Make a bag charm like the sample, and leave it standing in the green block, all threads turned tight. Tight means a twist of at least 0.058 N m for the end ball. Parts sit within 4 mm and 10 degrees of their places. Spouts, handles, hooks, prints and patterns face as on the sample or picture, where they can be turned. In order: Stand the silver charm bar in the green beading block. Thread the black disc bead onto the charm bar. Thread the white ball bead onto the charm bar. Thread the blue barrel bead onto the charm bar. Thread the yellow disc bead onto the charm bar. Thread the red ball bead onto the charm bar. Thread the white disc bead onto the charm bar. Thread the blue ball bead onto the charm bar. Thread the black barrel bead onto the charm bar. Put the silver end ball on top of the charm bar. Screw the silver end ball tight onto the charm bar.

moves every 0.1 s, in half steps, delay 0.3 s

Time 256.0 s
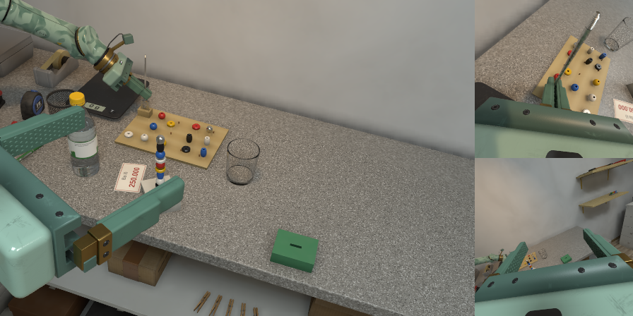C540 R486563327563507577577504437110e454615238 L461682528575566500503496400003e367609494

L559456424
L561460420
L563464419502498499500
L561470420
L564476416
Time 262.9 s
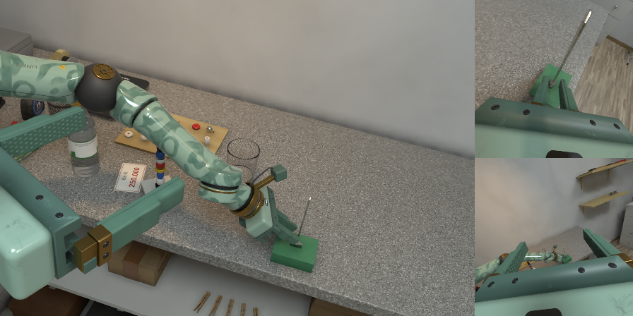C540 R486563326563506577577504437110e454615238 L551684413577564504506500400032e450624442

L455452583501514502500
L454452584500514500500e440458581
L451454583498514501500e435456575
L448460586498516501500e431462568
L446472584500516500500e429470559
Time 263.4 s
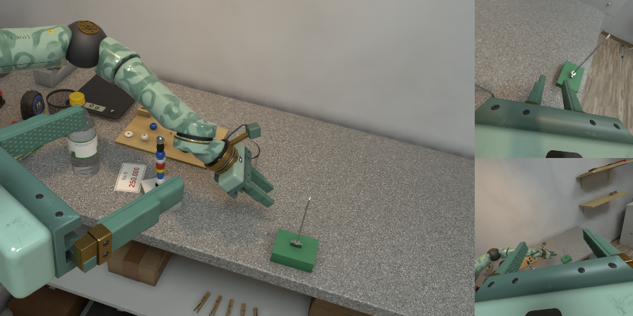C540 R486563327563506577577504437110e454615238 L537673430576564497496500400033e438615466

L444486583500514500500e425476553
L439504584500514500500e429484545
L437520581500516500500e433490537
L437534574500514500500e442498529
L437544574500514500500e440510525
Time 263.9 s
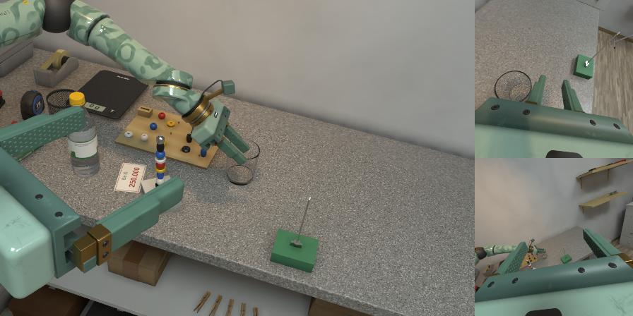C540 R486563327563506577577504437110e454615238 L523666453575565486482500402033e419606483

L439550570500514500500
L438552568500514500500
L438550565499514498500
L440546564499514498500
L445542561500512500500
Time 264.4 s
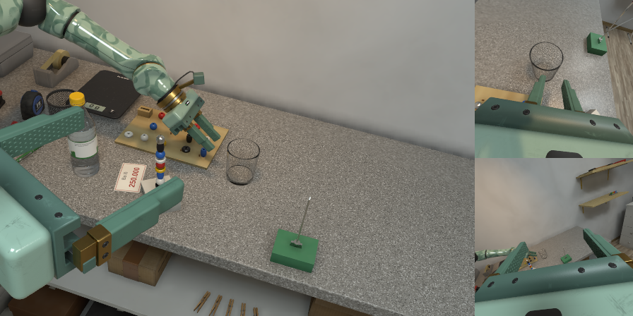C540 R486563327563507577577504437110e453615237 L506677473573565477470500405033e402608491

L455532551502508499500
L466524539
L478514525
L489506512
L496502505
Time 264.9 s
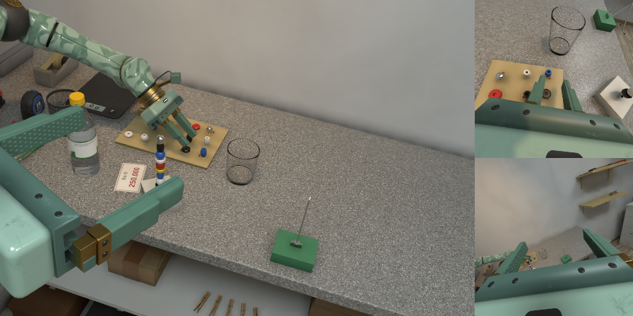C540 R486563327563507577577504437110e453615237 L491688488570565470461500408033e390619493

hold
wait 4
L503508498
L507518495
L509526496
L508526497
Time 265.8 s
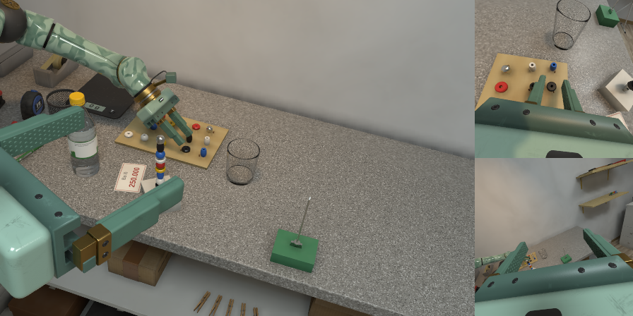C540 R486563327563507577577504437110e453615237 L489690491570565470461500408033e388620493

L503524498
L500518500
L500510500
hold
hold
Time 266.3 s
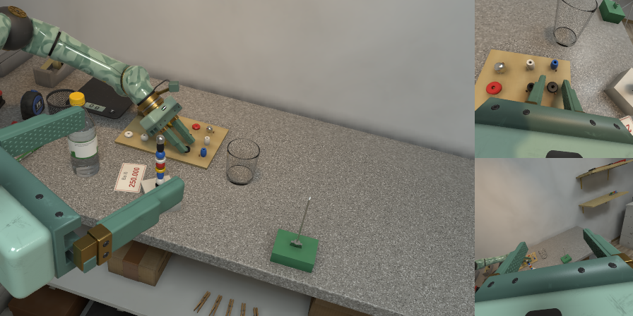C540 R486563327563507577577504437110e453615237 L491696490570565470461500408033e391624492

L499500498500500500483
hold
hold
hold
L498500501498500501494
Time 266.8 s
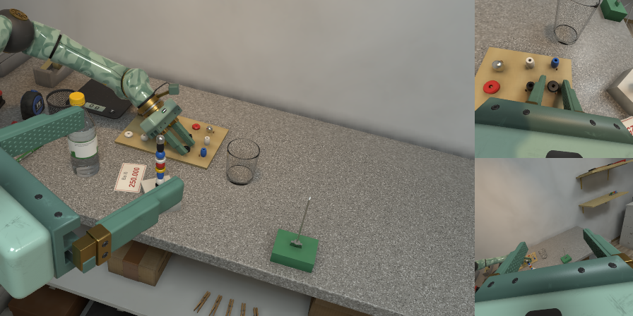C540 R485563327563507577577504437110e453615237 L491697490570565470461500408021e391625491

hold
L500500500500500500500
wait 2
L500480500
L500460497
L507446493
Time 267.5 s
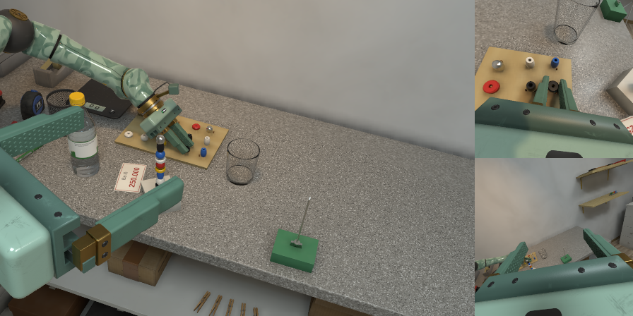C540 R485563327563507577577504437110e453615237 L491697490570564470461500408021e391625491

L518440480500498500500
L539442461500492500500
L556446444500490500500
L562450435500488500500e550456494
L562452432498486501500
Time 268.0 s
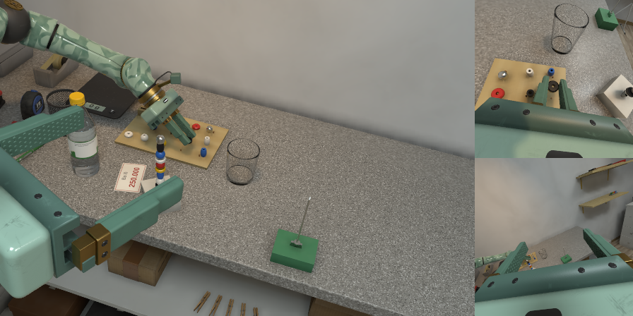C540 R485563327563506577577504437110e453615237 L493687488570564470461500408021e390620493

L560454429498486501500
L558458425498486501500e564458480
L555460422500486500500e557478477
L553464419500486500500
L552464417500484500500
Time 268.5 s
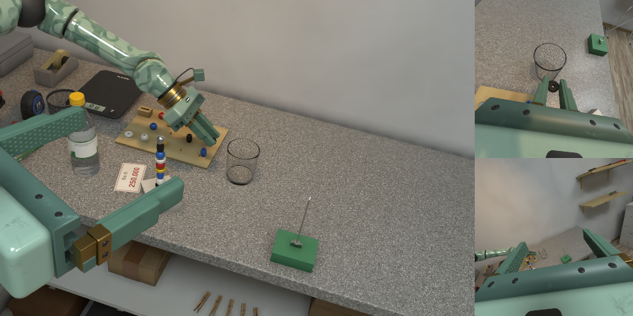C540 R485563327563507577577504437110e453615237 L509674471573564478472500404021e403608491

L549468417500484500500
L549468417500484500500
L551468416500486500500e566488451
L550468414500486500500e571476441
L548468415500486500500e571476433
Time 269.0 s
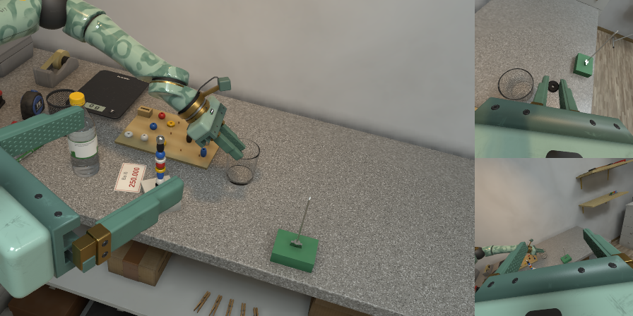C540 R485563327563507577577504437110e453615237 L524664449575565488484500401021e419605483

L548468415502486499500
L548468418502488499500
L541476432500490500500
L533484445500492500500
L527490462
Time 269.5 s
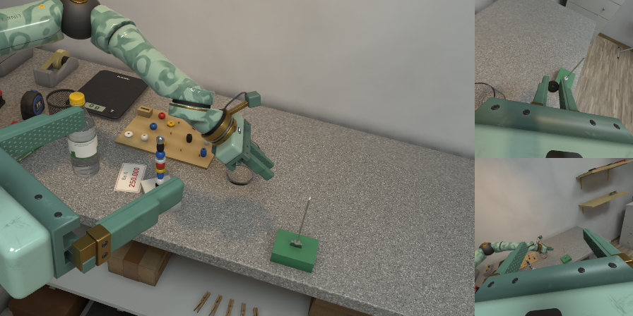C540 R486563327563507577577504437110e453615237 L537656426576565498497500400021e438601467

L520496473
L513498484
hold
L500498500
hold
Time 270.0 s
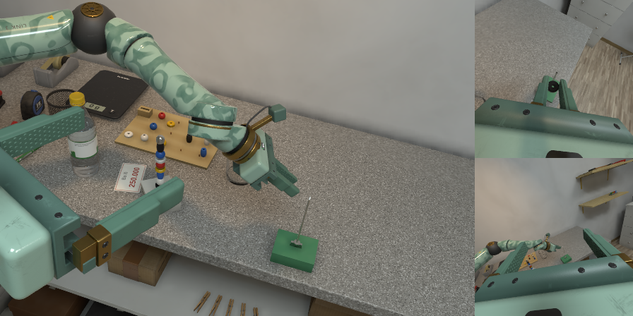C540 R486563327563507577577504437110e453615237 L546652413576565502503500400021e447601453

L500500500
hold
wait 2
L516500501
L536502502
L544504501
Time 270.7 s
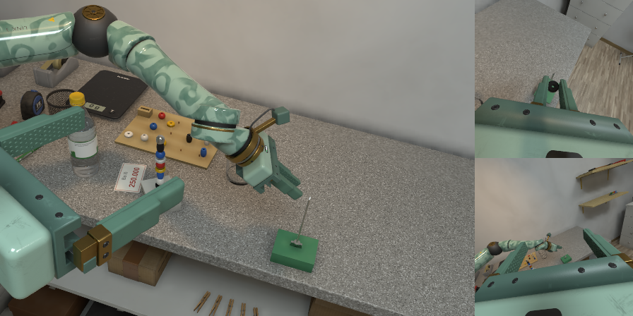C540 R486563327563507577577504437110e453615237 L547652412576565502503500400021e448601452

L539502500
L523502498
L507504500
L501510502
L498512501
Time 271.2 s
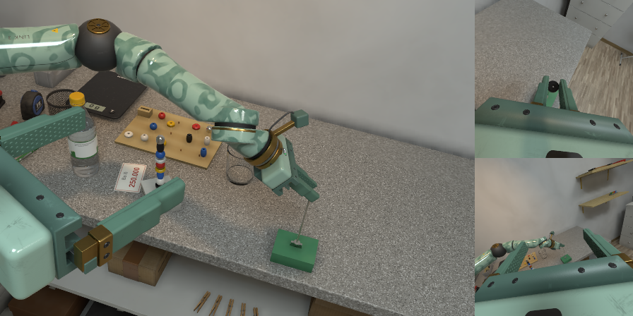C540 R486563327563507577577504437110e453615237 L556653412576565502503500400021e451604445

L498508501
hold
hold
hold
L500518500
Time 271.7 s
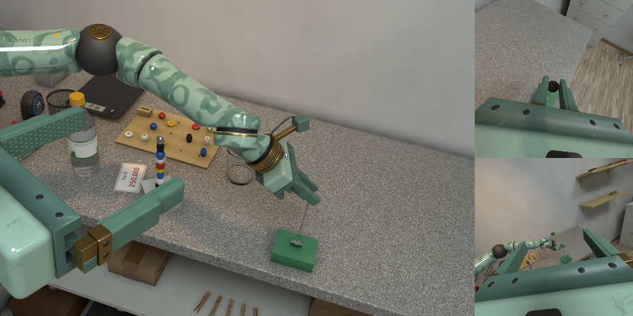C540 R486563327563507577577504437110e453615237 L557655412576565502503500400021e451606444

L500540500
L500560500
L499574498
L499580498e502544482
L498578501e502544479
L498572501
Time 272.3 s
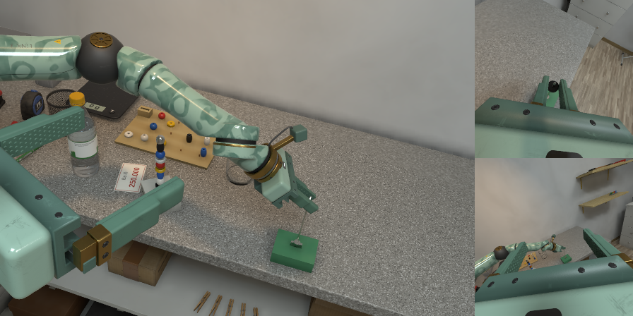C540 R486563327563507577577504437110e453615237 L557663412576565502503500400021e452610443

L500564500
L497548500
L497530500
hold
L500504500
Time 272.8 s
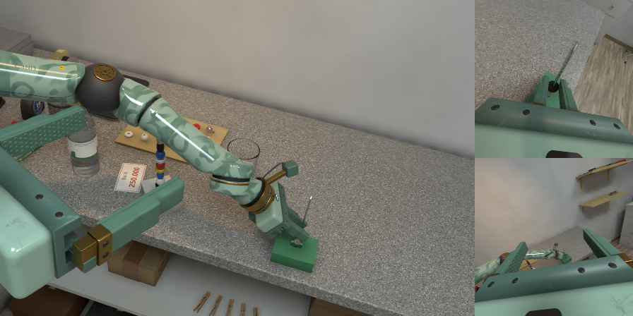C540 R486563327563507577577504437110e453615237 L557683412576565502503500400021e452623437

L500498500
hold
L500498500500500500512
hold
hold
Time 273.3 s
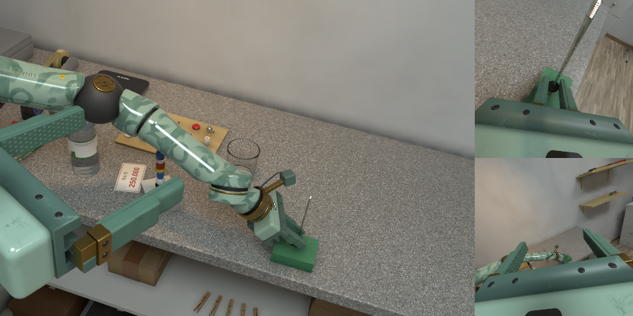C540 R486563327563507577577504437110e453615237 L557688412576565502503500400021e451626435

hold
L496498501
L480492499
L462484502
L452476514500502500500
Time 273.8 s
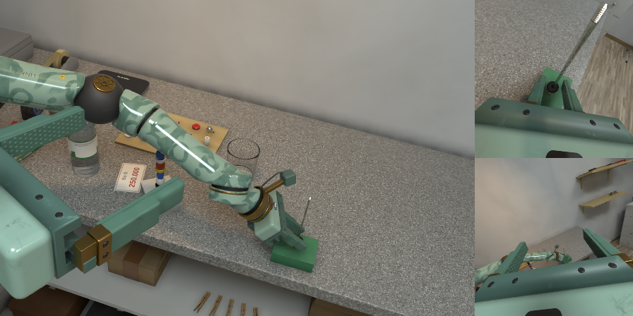C540 R486563327563507577577504437110e453615237 L557688412576565502503500400033e451626435

L451466532500506500500
L459454556500510500500e469456585
L468446576500514500500e462448585
L472444586498516501500
L471442588498516501500
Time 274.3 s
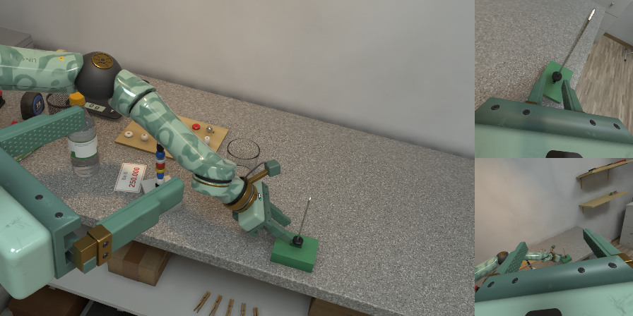C540 R486563327563506577577504437110e453615237 L548683415576564501501500400033e448620449

L466446587501518502500
L457454589501518502500
L446468587498520501500e438462561
L434484580498520501500e428468558
L425500574500522500500
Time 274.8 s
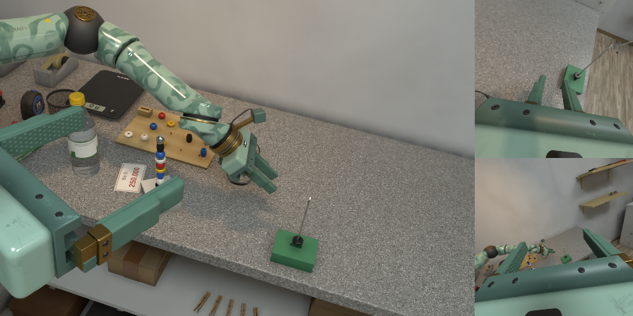C540 R486563327563506577577504437110e453615237 L539669436576565490487500401033e435608470

L419516566500522500500
L416526561500520500500
L412528559500520500500
L413530556500520500500
L413532556500522500500
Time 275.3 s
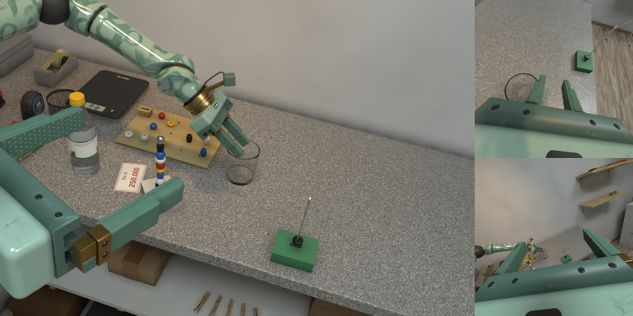C540 R485563327563506577577504437110e453615237 L521666457572565477469500405033e416603485

L414532555500520500500
L413532556500520500500
L413530556500520500500
L414530555500520500500
L414532555500522500500
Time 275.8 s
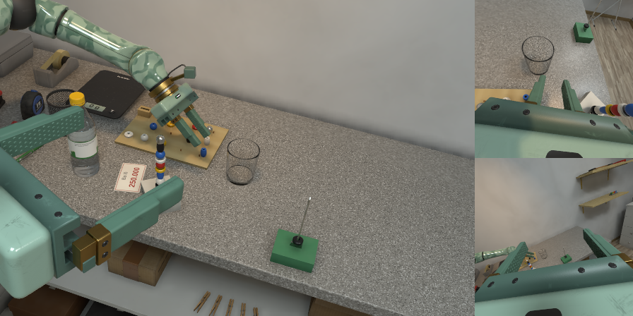C540 R485563327563507577577504437110e453615237 L498675473566566464452500412033e394612493

L414532555500520500500
L420532556502518499500
L430528549502516499500
L449522538
L465516530
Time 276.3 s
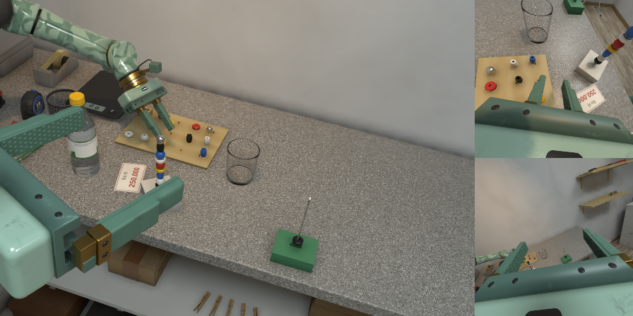C540 R486563327563507577577504437110e453615237 L474683488558566453437500422033e380615495

L481510518
L491504509
hold
hold
hold
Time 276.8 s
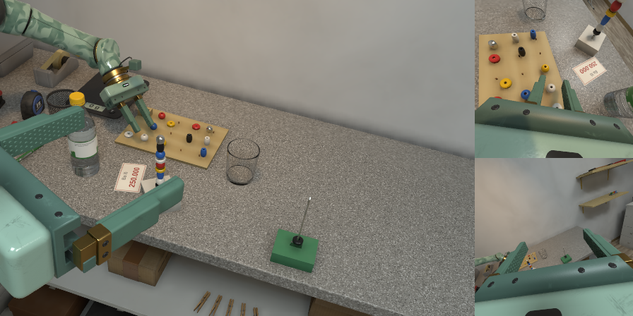C540 R485563327563507577577504437110e453615237 L462689497555566449432500427033e377615494

hold
hold
L502510496
L505522494
L507528495498502501500
L507528495
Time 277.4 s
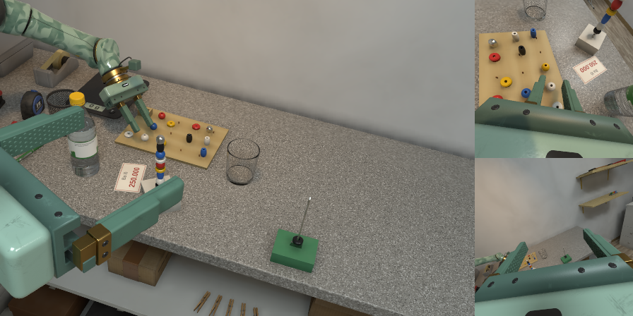C540 R485563327563507577577504437110e453615237 L461689498555566449432500427033e377615494

L503526498
L502520499
hold
L500502500
hold
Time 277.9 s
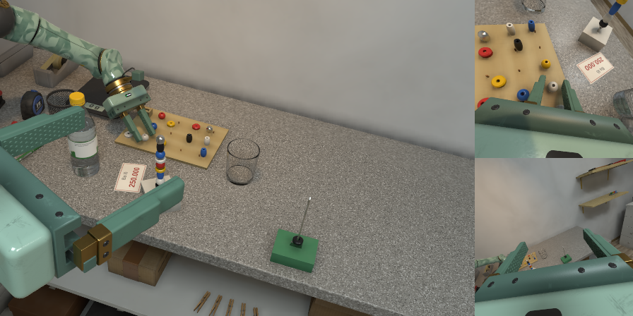C540 R486563327563507577577504437110e453615237 L463696496554566448431499428033e381619494

L500500500500500500480
hold
hold
hold
hold
L499500498500500500493
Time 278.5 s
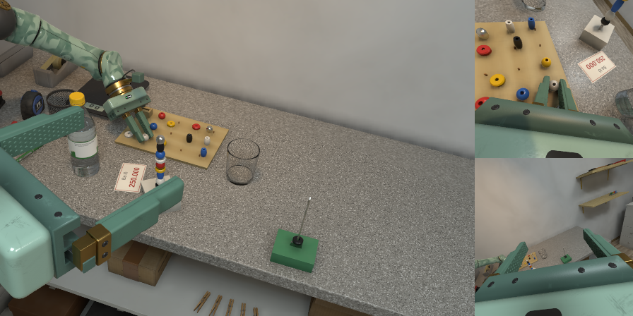C540 R485563327563507577577504437110e453615237 L463697496554566448431499428018e382620494

L499500498500500500504
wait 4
L500480500
L502460499
L510446493500498500500
L523440481500494500500
L545444463500488500500
L568450450500484500500
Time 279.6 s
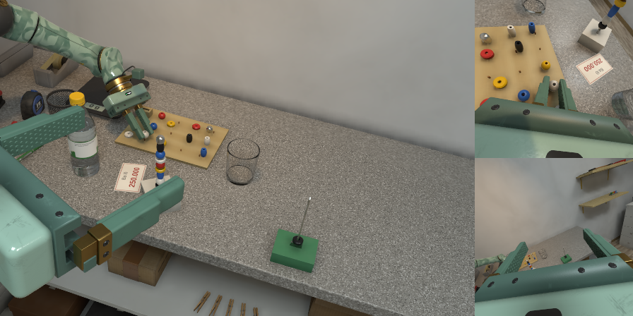C540 R486563327563507577577504437110e453615237 L463693496554566448431499427018e380618494

L576454444500482500500
L578456443500482500500e527486500
L576454442500482500500
L578452443500480500500
L575456443498480501500
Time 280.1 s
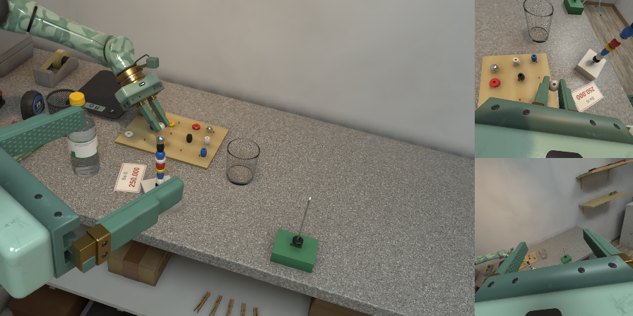C540 R486563327563507577577504437110e453615237 L477679487560566455440500420018e379614495

L576456442498480501500
L574458441500482500500
L573460437500480500500
L571466431500478500500
L567472429500478500500
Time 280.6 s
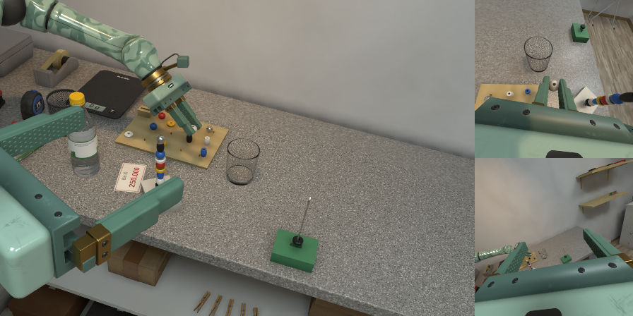C540 R485563327563507577577504437110e453615237 L498667471566566466454499411018e392610494

L564476424500478500500
L560478422500478500500
L560480419500478500500
L558484418500478500500e578490448
L558486415500478500500
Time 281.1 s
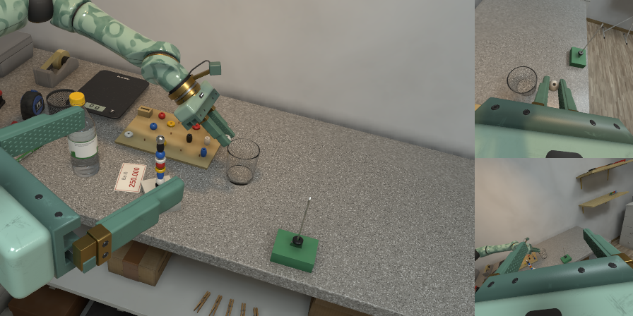C540 R486563327563507577577504437110e453615237 L517659452572566478471500404018e411604488

L556486417500480500500
L554486416500480500500
L553486419500480500500
L547490431500484500500
L539492448502488499500
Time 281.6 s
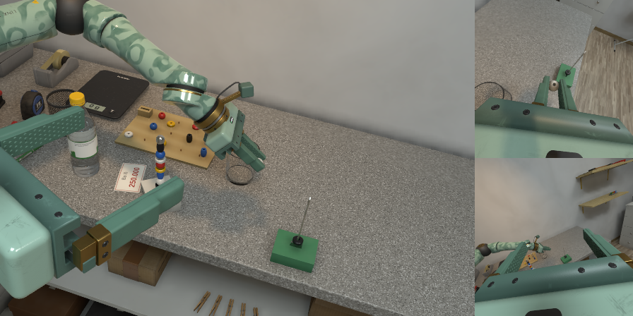C540 R486563327563507577577504437110e453615237 L533655430574566492490500401018e433602473

L532496465
L524498476
L514498488
L507498495
hold
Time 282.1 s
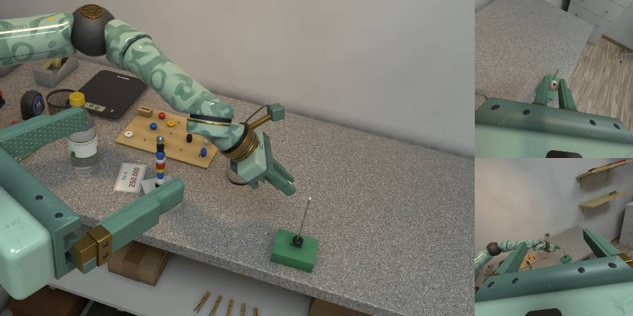C540 R486563326563507577577504437110e453614237 L545652413575566502503500400018e446602454

hold
hold
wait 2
L516500501
L534502503
L541502503
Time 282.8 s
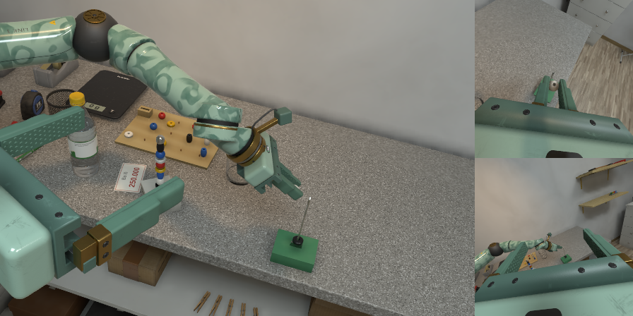C540 R486563327563507577577504437110e453615237 L548652411575566502503500400018e448603452

L538500502
L524502503
L508506501
L498510501
L497514500
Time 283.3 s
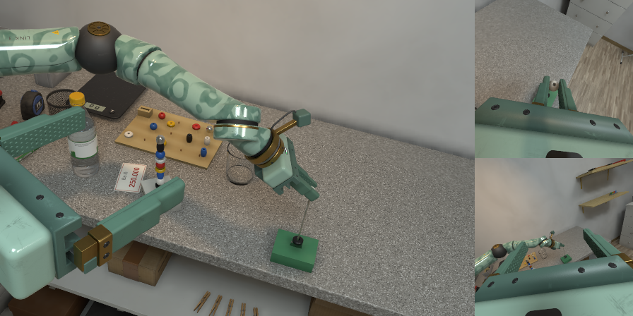C540 R486563327563507577577504437110e453615237 L556653412575566502503500400018e451605445

L498524501
L500538500
L500554500e501526492
L497568500e502534489
L497574500e502542486
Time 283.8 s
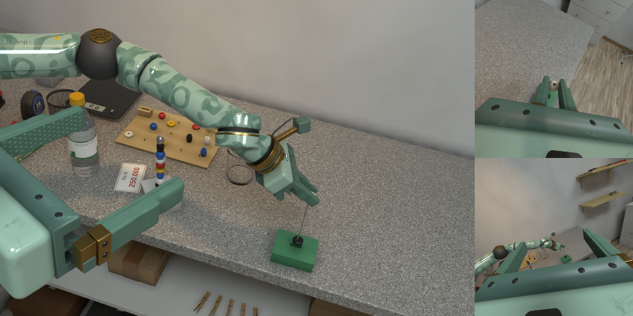C540 R486563327563507577577504437110e453615237 L556658412575566502503500400018e451608444

L500576500
L500570500
L499560498
L498544501
L498526501
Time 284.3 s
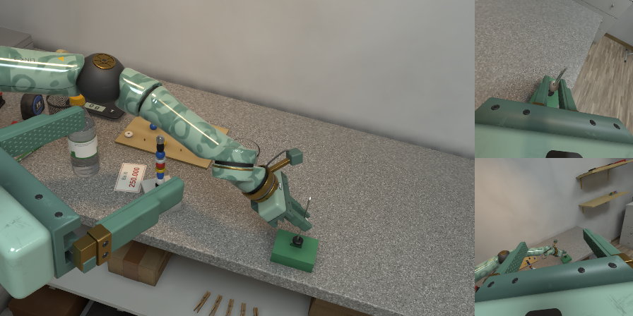C540 R486563327563507577577504437110e453615237 L557677412575566502503500400018e452618440

L498510501
hold
hold
L499500498500500500512
hold
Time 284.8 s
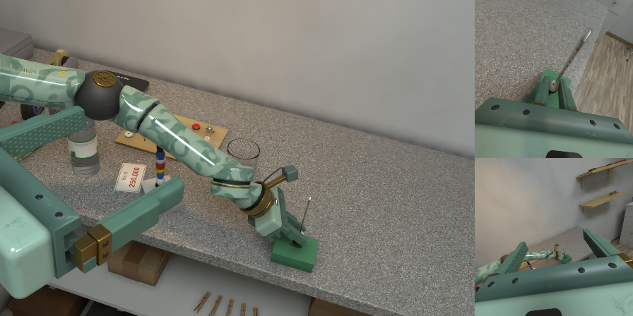C540 R486563327563507577577504437110e453615237 L556685412575566502503500400018e451625436

hold
hold
L496498501
L481492501
L462484502
L451474507500502500500
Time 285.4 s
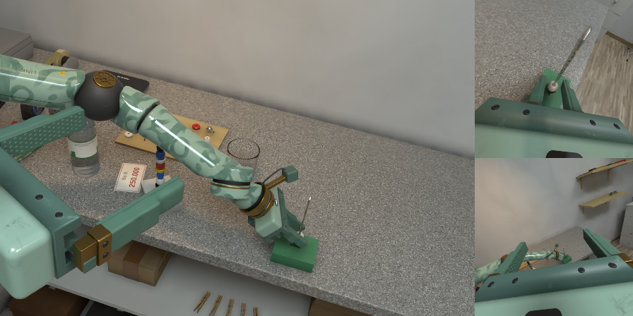C540 R486563327563507577577504437110e453615237 L556685412575566502503500400030e451625436

L445460516498504501500
L446444531498508501500
L448428544500512500500e460442586
L449426553500516500500e450442586
L448430561500516500500e442448582
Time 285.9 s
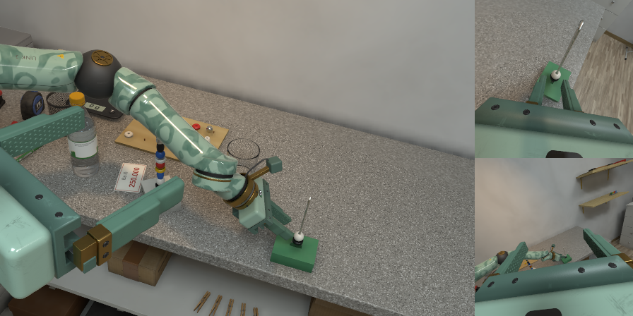C540 R486563327563506577577504437110e453615237 L547680414575566501501500400030e448620450

L445446568500518500500e433462579
L445460575499520498500e427470573
L445476582497522500500e422476567
L445486585497524500500e421480558
L444498588499524498500
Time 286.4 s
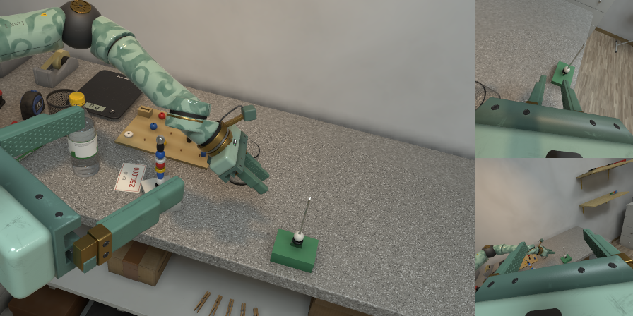C540 R486563327563506577577504437110e453615237 L533662428575566491488500401030e433606472

L447508588499524498500
L451520588500524500500
L456530587499524498500
L461544581499520498500
L465556576500516497500
